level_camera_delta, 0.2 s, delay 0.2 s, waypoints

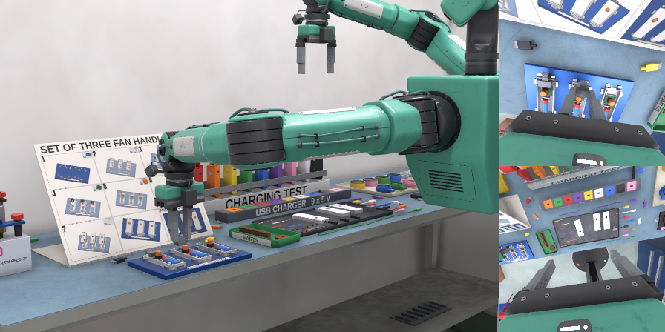R 188 20 1947, 0 100 0, 73 0 68, 110. L -161 399 1563, 0 100 1, 74 -1 68, 25. Base. Camera 1255, 0 15 99, 100 0 0

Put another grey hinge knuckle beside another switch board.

R501500500500500500500 L496506496499500501495 B501500500
